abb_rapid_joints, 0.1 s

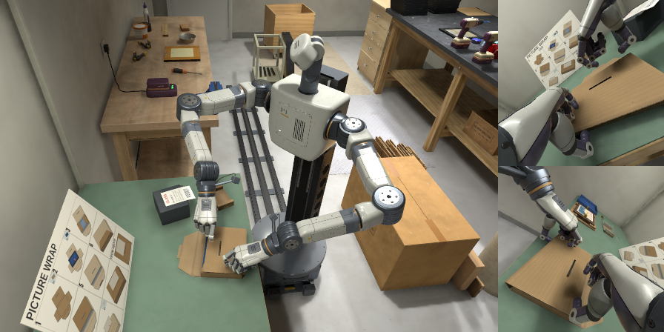R joints 93 21 -104 84 75 -37 34, 628 45 931, 4 12 -99, 75 65 11, 31, tips 16 15 107, 16 78 107, 6 43 74, -10 40 66, -22 39 59. L joints 81 52 -98 91 79 -21 5, 653 185 895, 24 -19 -95, -74 60 -31, 30, tips 17 -15 108, 16 -76 106, 6 -44 74, -10 -41 66, -21 -39 60. Torso joints 666. Camera 1154 628 1900, -59 -49 -64, -66 75 4
T_ROB_R: MoveAbsJ [93.2,20.7,-104.3,84.2,75.1,-36.8,34.0], vmax, fine, tool0;
T_ROB_R: g_MoveTo 30.7;
T_ROB_R: Set_thumb [15.6,15.2,107.2];
T_ROB_R: Set_index [16.0,78.3,107.5];
T_ROB_R: Set_middle [6.0,43.5,74.3];
T_ROB_R: Set_ring [-10.0,40.2,65.9];
T_ROB_R: Set_little [-21.6,39.3,59.4];
T_ROB_L: MoveAbsJ [81.0,51.9,-97.5,91.3,79.5,-21.0,5.1], vmax, fine, tool0;
T_ROB_L: g_MoveTo 29.9;
T_ROB_L: Set_thumb [16.6,-14.9,107.7];
T_ROB_L: Set_index [16.3,-75.9,106.1];
T_ROB_L: Set_middle [6.4,-43.7,74.0];
T_ROB_L: Set_ring [-10.3,-40.6,65.9];
T_ROB_L: Set_little [-21.5,-38.7,59.8];
Set_torso [666.2];

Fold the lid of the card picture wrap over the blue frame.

T_ROB_R: MoveAbsJ [89.8,22.4,-99.7,76.5,93.3,-36.7,5.2], vmax, fine, tool0;
T_ROB_R: g_MoveTo 30.3;
T_ROB_R: Set_thumb [15.6,15.8,107.2];
T_ROB_R: Set_index [15.6,78.9,107.9];
T_ROB_R: Set_middle [6.0,44.1,74.1];
T_ROB_R: Set_ring [-9.9,40.3,65.6];
T_ROB_R: Set_little [-21.4,39.3,59.3];
T_ROB_L: MoveAbsJ [80.9,51.3,-97.8,90.3,80.2,-21.4,4.5], vmax, fine, tool0;
T_ROB_L: g_MoveTo 31.8;
T_ROB_L: Set_thumb [16.3,-15.5,107.5];
T_ROB_L: Set_index [14.6,-81.7,109.4];
T_ROB_L: Set_middle [6.4,-43.7,74.1];
T_ROB_L: Set_ring [-10.4,-40.6,66.0];
T_ROB_L: Set_little [-20.9,-38.7,60.1];
